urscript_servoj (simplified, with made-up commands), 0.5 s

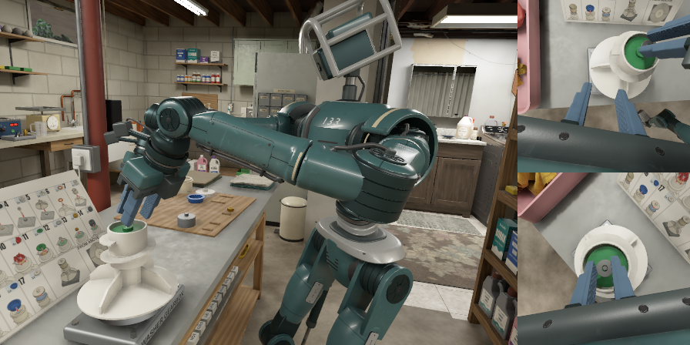R joints 90 9 -83 70 -107 77 38, 601 33 257, 39 17 -90, 41 -91 0, 21. L joints 87 41 -73 86 -90 74 -6, 585 153 289, 32 -38 -87, -76 -64 0, 34. Torso joints 431. Base. Camera 613 754 507, -39 -89 -22, -92 39 5
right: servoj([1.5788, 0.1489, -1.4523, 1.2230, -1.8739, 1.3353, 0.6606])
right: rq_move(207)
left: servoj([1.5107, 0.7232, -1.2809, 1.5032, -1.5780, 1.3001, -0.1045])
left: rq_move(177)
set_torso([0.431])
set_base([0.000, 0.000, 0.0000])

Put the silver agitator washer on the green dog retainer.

right: servoj([1.5689, 0.1500, -1.4580, 1.2249, -1.8813, 1.3257, 0.6635])
right: rq_move(255)
set_base([0.000, 0.000, 0.0001])
